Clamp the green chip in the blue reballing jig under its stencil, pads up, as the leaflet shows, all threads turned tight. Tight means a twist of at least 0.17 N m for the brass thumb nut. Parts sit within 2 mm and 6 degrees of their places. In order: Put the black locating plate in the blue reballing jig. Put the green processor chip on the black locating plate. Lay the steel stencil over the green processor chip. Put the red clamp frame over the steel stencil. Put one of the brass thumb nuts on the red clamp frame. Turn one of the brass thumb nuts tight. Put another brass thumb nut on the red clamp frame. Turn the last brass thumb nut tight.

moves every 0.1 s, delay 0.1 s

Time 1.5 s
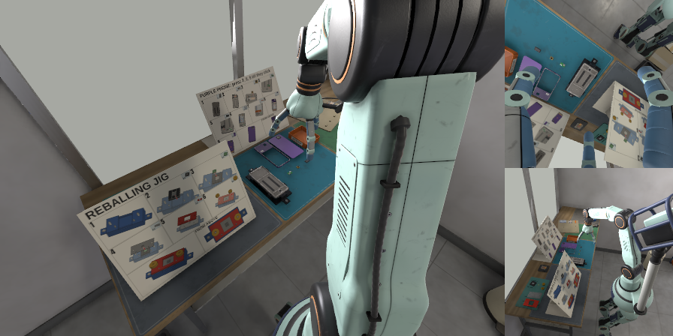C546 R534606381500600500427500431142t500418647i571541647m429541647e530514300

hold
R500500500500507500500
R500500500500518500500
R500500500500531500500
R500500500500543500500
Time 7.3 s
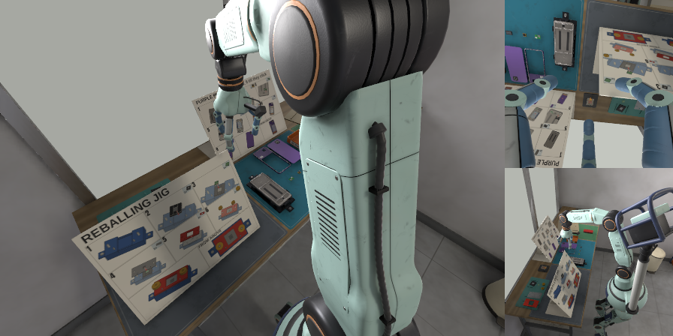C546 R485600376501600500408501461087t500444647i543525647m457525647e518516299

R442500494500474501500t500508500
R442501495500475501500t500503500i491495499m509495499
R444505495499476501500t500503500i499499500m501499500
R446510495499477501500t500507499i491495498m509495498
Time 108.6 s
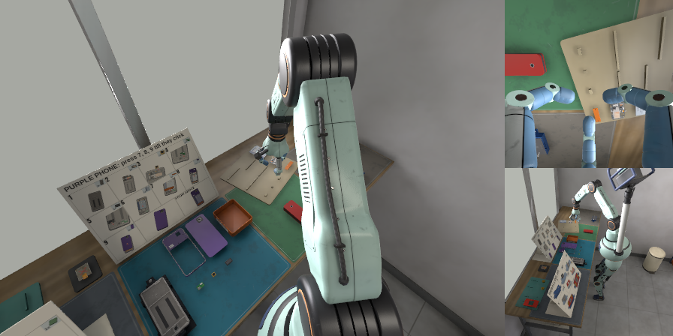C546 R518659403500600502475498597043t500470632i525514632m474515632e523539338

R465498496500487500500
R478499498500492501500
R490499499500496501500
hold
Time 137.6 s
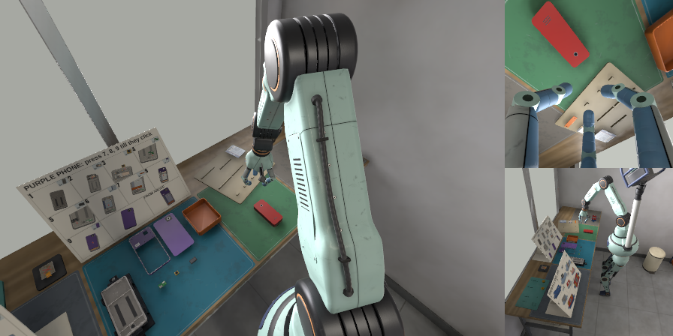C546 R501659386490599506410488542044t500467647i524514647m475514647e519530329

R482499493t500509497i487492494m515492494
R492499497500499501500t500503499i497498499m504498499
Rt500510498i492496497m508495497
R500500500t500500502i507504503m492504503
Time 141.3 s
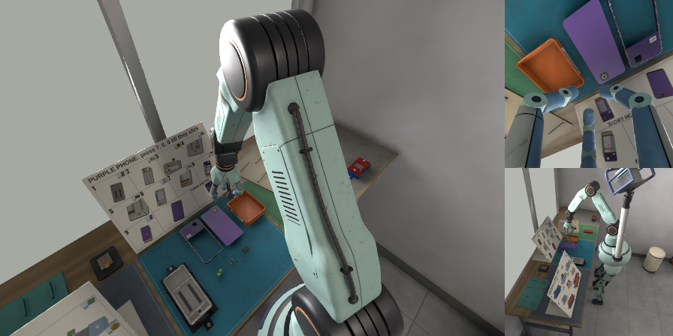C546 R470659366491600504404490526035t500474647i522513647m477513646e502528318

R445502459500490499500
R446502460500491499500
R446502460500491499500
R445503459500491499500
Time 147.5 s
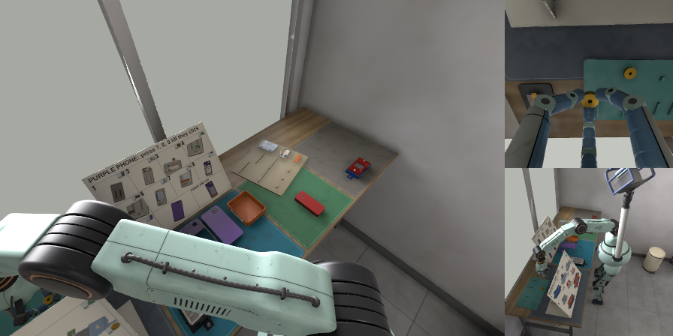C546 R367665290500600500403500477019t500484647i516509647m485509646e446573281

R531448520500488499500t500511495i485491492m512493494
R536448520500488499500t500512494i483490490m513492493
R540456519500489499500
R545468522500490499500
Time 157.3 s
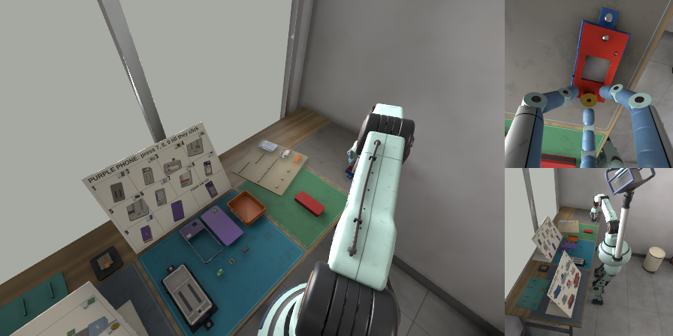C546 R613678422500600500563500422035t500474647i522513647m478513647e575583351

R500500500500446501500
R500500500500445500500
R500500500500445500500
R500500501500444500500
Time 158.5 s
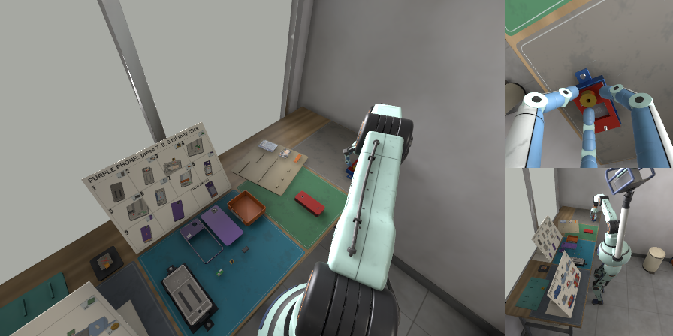C546 R613678422501600500508500600035t500475647i522513647m478513647e575583351

R500500500499446500500
R500500500499446500500
R500500500500444500500
R500500500500445500500
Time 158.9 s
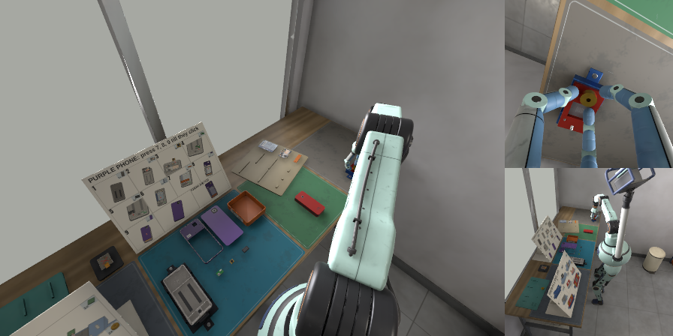C546 R613678422501600500432501573035t500475647i522513647m478513647e575582351

R500500499500444500500
R500500500500445500500
R500500500500444500500
R500500500499445500500
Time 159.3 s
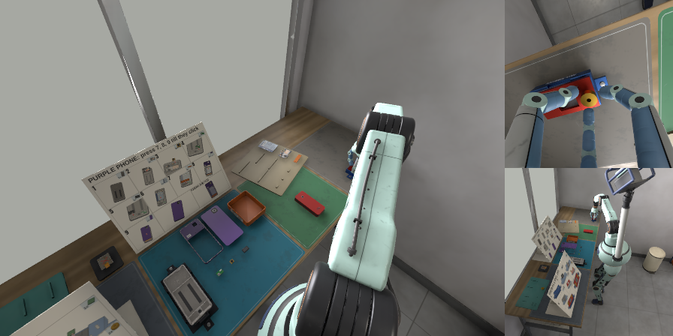C546 R613678422501600501400501500035t500475647i522513647m478513647e575581351

R500500500499445500500
R500500500500448500500
R500500500500469500500
R500500500500488500500
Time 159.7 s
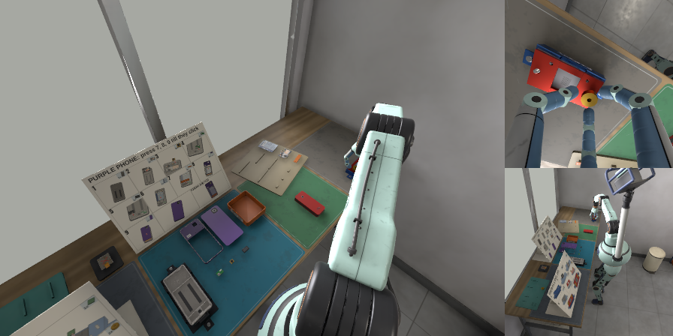C546 R613678422500600501436501423035t500475647i522513647m478513647e575582351

hold
hold
Rt500506500i496497500m505497500
R500501499500501500500
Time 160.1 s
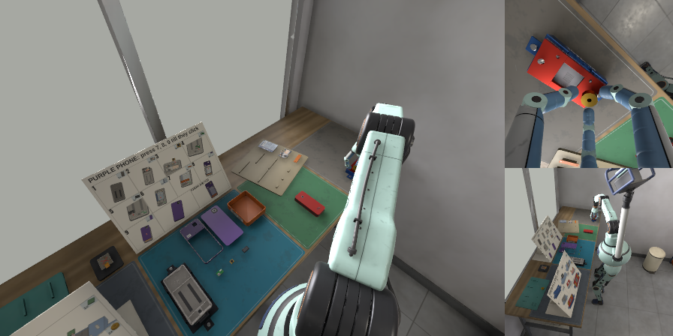C546 R613678422500600501439501421034t500476647i522513647m479512647e575582351

R500501499500503500500i496497500m505497500
R500500500500506500500t500505500i495497500m505497500
R500500500500514500500i495498500
R499500500500525500500t500503498i496498498m504498498
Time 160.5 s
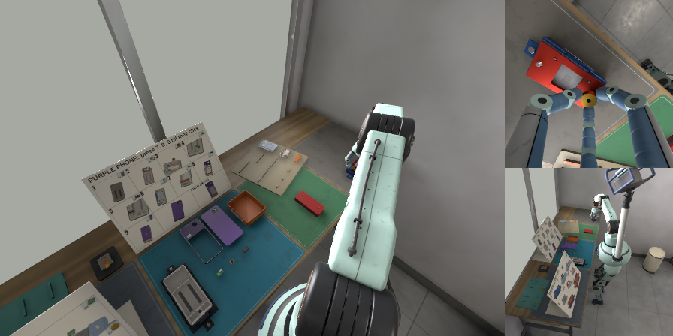C546 R613679422500600501433501425022t500481647i517510647m484509647e575582351

R499500500500539500500t500509495i489494494m512493493
R500500500500551500500t500515493i483491490m517489489
R500500500500556500500t500515493m516489490
R500499500500558500500t500518491i481489488m519486487
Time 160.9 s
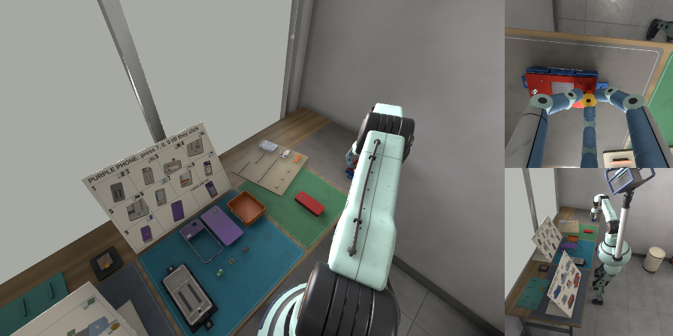C546 R613679421500600501402500479018t500482646i515509646m487509646e575582351

R500499500500559500500
R500499500500559500500t500517491
R500499499500559499500i483489489m517486488
R500499499500558499500
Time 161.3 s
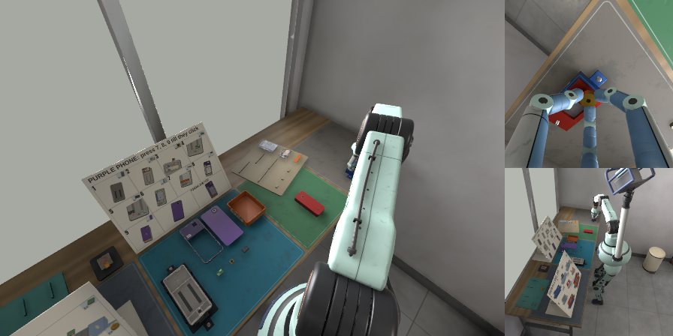C546 R613679422501600500422501563018t500483646i514509645m487509646e575582351

R500499499500558500500
R500499499501559500500
R500499499501559500500
R499499499500559500500i483487489m518485487
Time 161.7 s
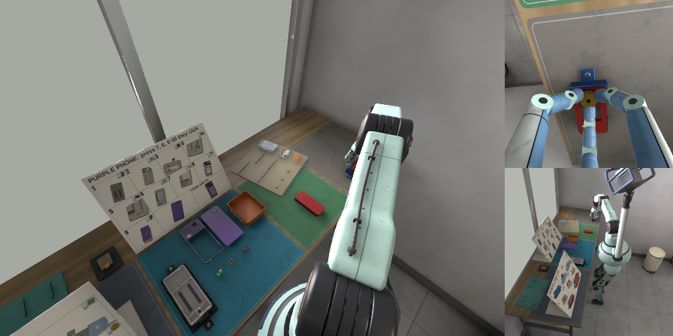C546 R613679422501600500498500600018t500483646i514509645m486509646e574583351

R499499500500559500500
R499499500500558500500
R499499499501558500500
R499499499501558500500
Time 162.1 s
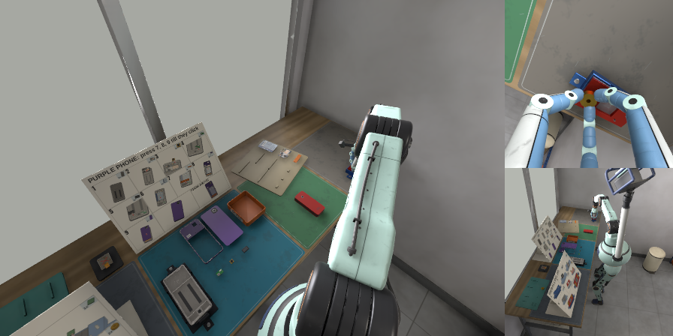C546 R613679422501600499576500565017t500483646i514509645m486509646e575584351

R499499500500559500500
R499499500500558500500
R499499500500558500500m517484487
R499499500501558500500
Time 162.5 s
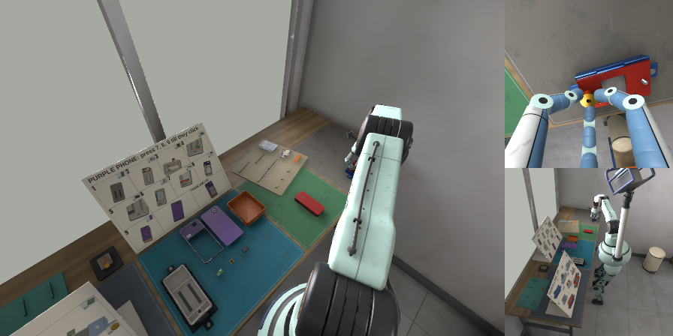C546 R613679421500600499599500483018t500483646i514509645m487509646e575584351

R499499500501559500500
R499499501500559500500
R499499501500558500500
R499499501500559499500
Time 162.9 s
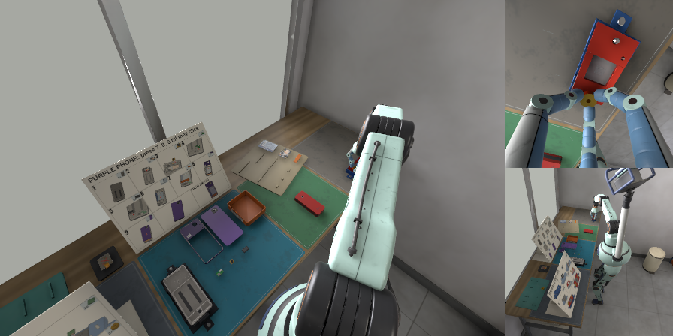C546 R613679421499600500550500413017t500483646i514509645m486509646e575583351

R499499501500558499500
R500499501500555500500t500518490i483486488m517483487
R500499501501534500500
hold
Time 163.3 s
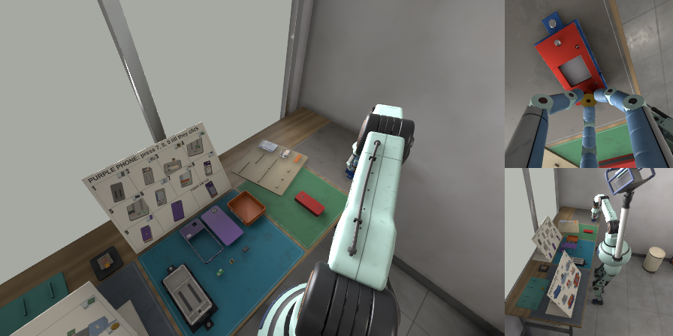C546 R613679421499600500471500404017t500483646i514509645m486508646e575583351

R500499501500502500500
hold
hold
R500499501500499500500t500514493i487489492m514488491
R500499501500497500500t500505498i495496498m505495498
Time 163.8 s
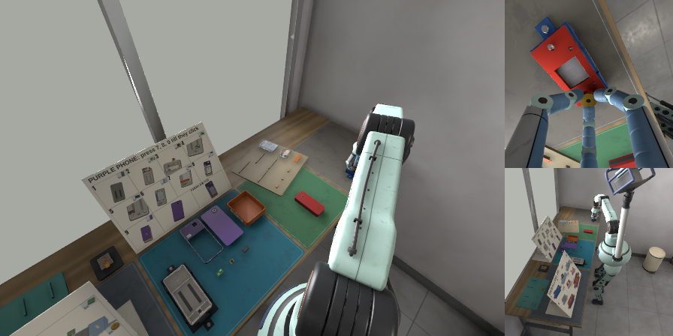C546 R613679421499600500466500406017t500483646i515508645m486508646e575583351

R500499501500493500500t500499500i501500500m499500500
R500499501500486500500t500497500i503501500m497501500
R500499501500469500500t500495500i504502500m496502500
R500500500500453500500t500494500i506502500m494503500
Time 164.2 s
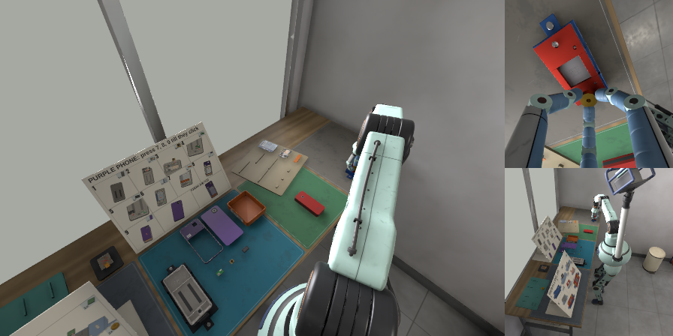C546 R613679422499600500483500402023t500480646i517511646m484509646e575583351

R500500500500446500500i506502500
R500500500500444500500i503501500
R500500500500445501500
R500500500500446501500
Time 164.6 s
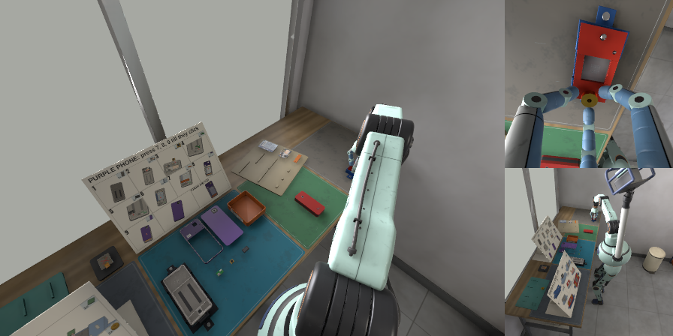C546 R613679422500600500551500414034t500475646i522512646m479512646e575583351

R500500500500445500500
R500500500500445500500
R500500500500445500500
R500500500500446500500
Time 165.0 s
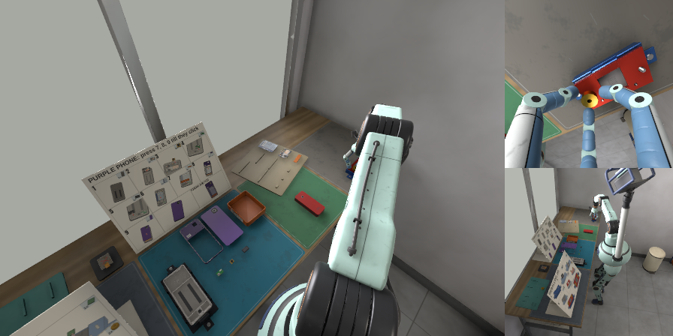C546 R613679422500600499598500480034t500475646i522512646m479512646e575584351

R500500500500446500500
R500500500499444500500
R500500500499445500500
R500500500500445501500
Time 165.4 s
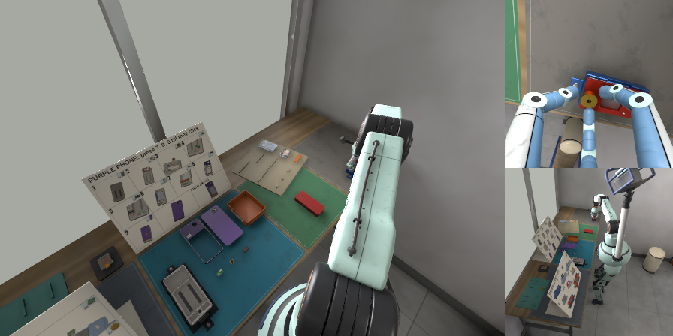C546 R613679422500600499582500558034t500475646i522512646m479512646e575583352

R500500500500446501500
R500500499500444500500
R500500500500445500500
R500500500500445500500
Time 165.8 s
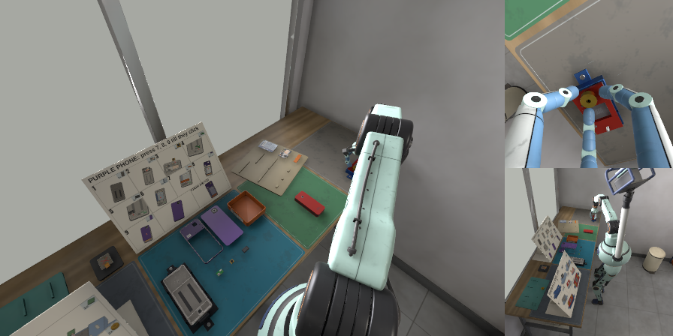C546 R613679421501600500512500599034t500475646i522512646m479512646e575583351

R500500500500446500500
R500500500500444500500
R500500500499446500500
R500500500500445500500
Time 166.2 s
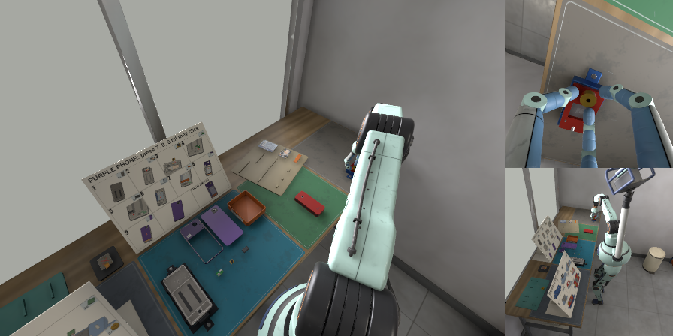C546 R613679422501600500435500576034t500475646i522512646m479512646e575582351

R500500500500445500500
R500500500500445500500
R500500500500445500500
R500500500500446500500
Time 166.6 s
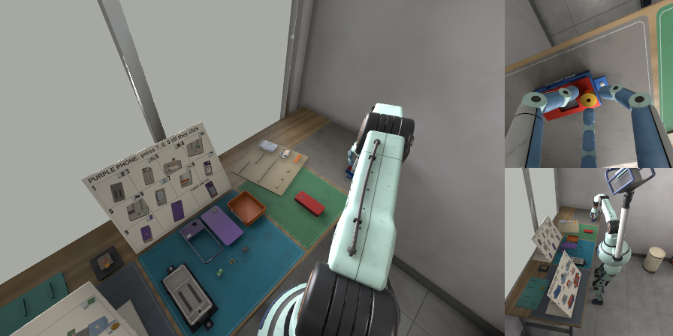C546 R613679422500600501400500492034t500475646i522512646m479512646e575582351

R500500500500445500500
R500501500500450500500
R500500500500467500500
hold
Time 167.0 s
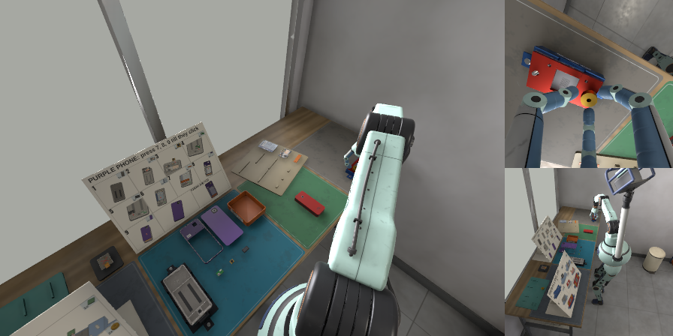C546 R613679422500600501428500430034t500475646i522512646m479512646e575582351

hold
R500500500500500500500
hold
Rt500504500i496498500m504498500
R500501500i492496500
R500501499500501500500t500504500i496498500m504498500
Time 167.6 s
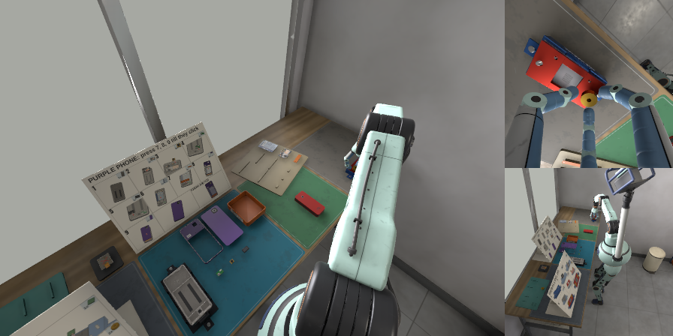C546 R613679422500600501436500423033t500475646i522512646m479512646e575582351

R500500499500503500500t500504500i496498500m504497500
R500500500500506500500t500504500i497498500m504497500
R500500500500514500500t500504500
R500500500500524500500t500510495i488493493m512493493
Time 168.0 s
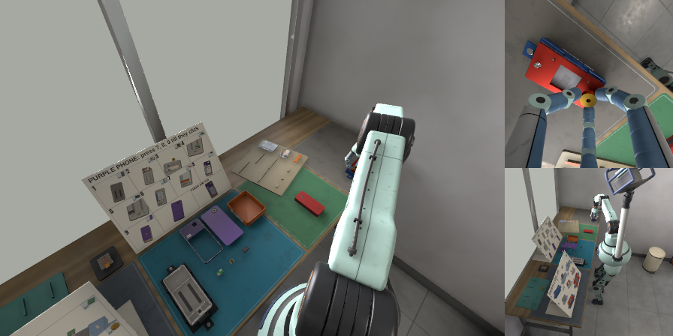C546 R613679421500600501433500426022t500480647i516509646m484509647e575582351

R500500500500539500500t500519489i476487483m524486483
R499500500500552500500t500521487i472486480m527484480
R499500500500557500500t500519490i475489484m524485483
R500499500500558500500t500519490i474489483m524484482
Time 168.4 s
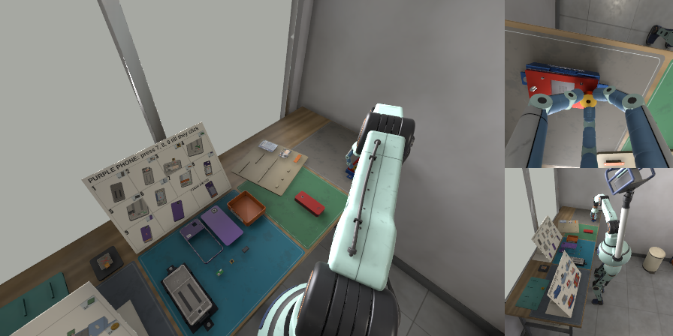C546 R613679421500600501402500482017t500483645i515506645m486509646e575582351

R500499500500559500500t500520489i472489482m525483481
R500499500500559499500
R500499500500559499500
R500499500500557500500
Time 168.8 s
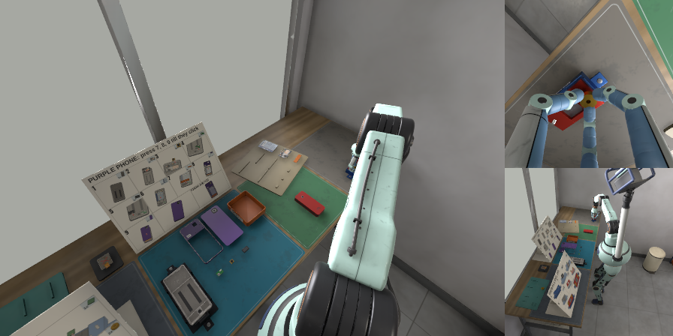C546 R613679421501600500424501565017t500483645i515506645m486509646e574582351

R500499500500558500500
R500499500500558500500i473490482
R500499500500558500500
R500499499500558500500
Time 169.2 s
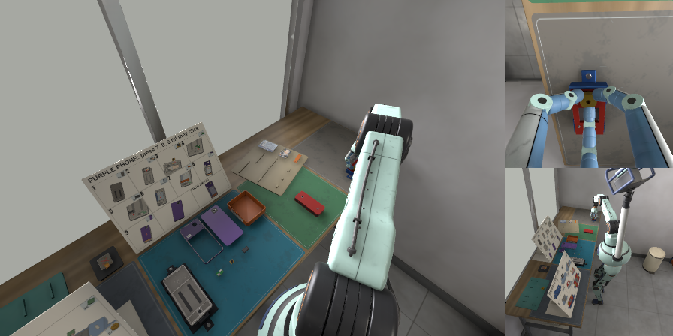C546 R613679421501600499489501599017t500483645i514506645m486509646e574583351

R500499499500559500500
R500499499500559500500
R500499499500559500500
R500499499500558499500t500518490i472490482m525482481
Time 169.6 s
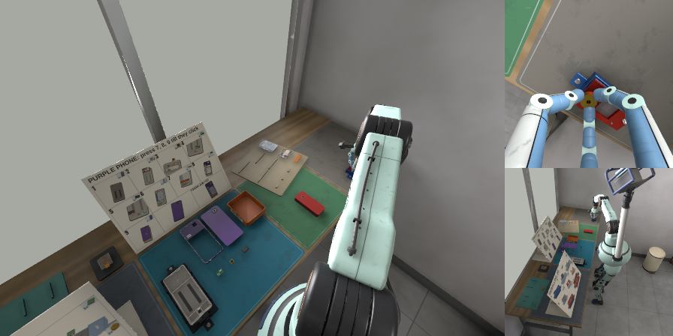C546 R613679421500600499577501563017t500484645i514507645m486509646e575584351

R500499499500557499500
R500499499501558500500
R500499499501557500500
R499499499500558500500
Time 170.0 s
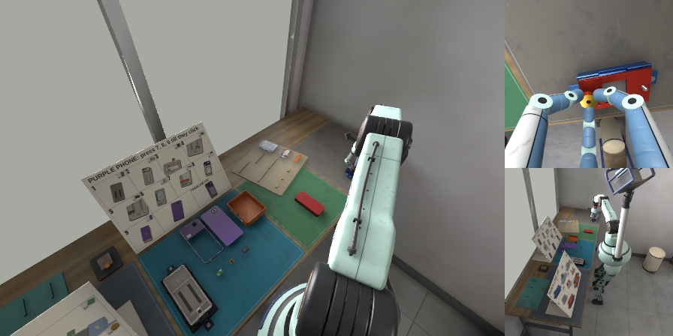C546 R613679422500600499600500493017t500483645i514507645m485509646e575584351

R499499499500557500500
R499499499500558500500
R499499499500558500500
R499500499500558500500i472491483
